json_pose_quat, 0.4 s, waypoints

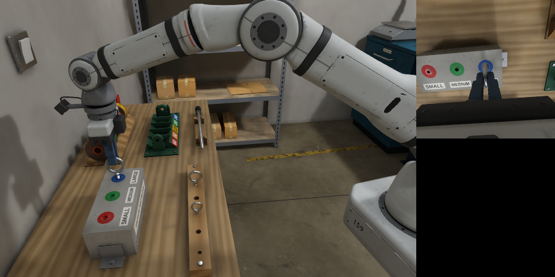R 687 -321 142, 0 0 -100, -17 -98 0, 8. Base. Camera 588 312 535, -20 -84 -50, -97 25 -4
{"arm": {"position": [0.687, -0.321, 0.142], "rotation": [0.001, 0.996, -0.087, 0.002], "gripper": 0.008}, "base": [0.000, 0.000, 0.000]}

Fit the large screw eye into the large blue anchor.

{"arm": {"position": [0.688, -0.321, 0.139], "rotation": [-0.002, 0.907, -0.421, 0.001], "gripper": 0.000}}
